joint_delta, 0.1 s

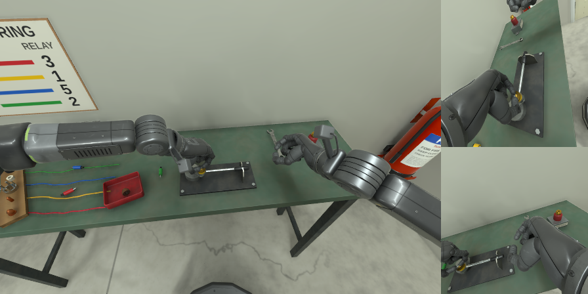R joints 35 57 -41 132 -147 57 -77, 455 -136 1001, 26 72 -64, 94 -34 0, 5, tips 17 33 106, 18 62 108, 7 44 74, -10 41 66, -21 39 59. L joints 89 44 -101 112 66 -45 29, 448 75 924, 0 -1 -100, -66 75 0, 0, tips 17 -36 106, 18 -57 108, 6 -44 65, -10 -40 58, -21 -40 53. Torso joints 312. Head 2 45. Camera 86 3 1405, 69 2 -72, 3 -100 0

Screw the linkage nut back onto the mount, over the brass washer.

R500500500500500500500499t500500500i500500499m500500500r500500500l500500500 L504492500430732532144500t502490495i502511494m500499498r500499498l500499499 E500500
